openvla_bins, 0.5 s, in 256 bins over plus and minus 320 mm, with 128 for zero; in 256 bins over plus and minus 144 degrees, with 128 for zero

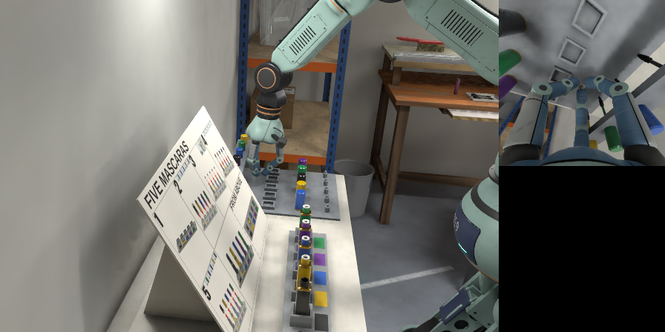R 27 10 1268, -12 90 41, -99 -16 6, 11, tips 0 -14 146, 12 6 146, -11 6 146. Base. Camera 559, 4 -91 -41

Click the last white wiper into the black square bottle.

133 127 91 129 123 125 14 128 128 128 128 128 128 128 128 128 128 128 128
